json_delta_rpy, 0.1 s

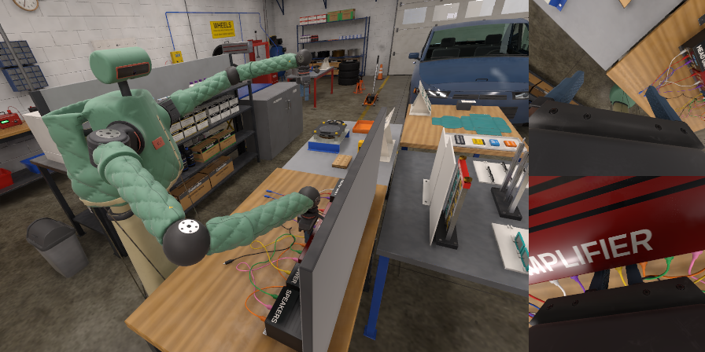R 806 -242 40, -1 0 -100, -42 -91 1, 26. L 840 494 467, -1 0 -100, 18 -98 0, 110. Base. Camera 755 -1054 814, -12 86 -49, 99 8 -10

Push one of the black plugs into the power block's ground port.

{"right": {"position": {"x": -0.9, "y": 0.5, "z": 4.8}}, "left": {"position": {"x": -0.6, "y": 0.1, "z": 0.4}}}
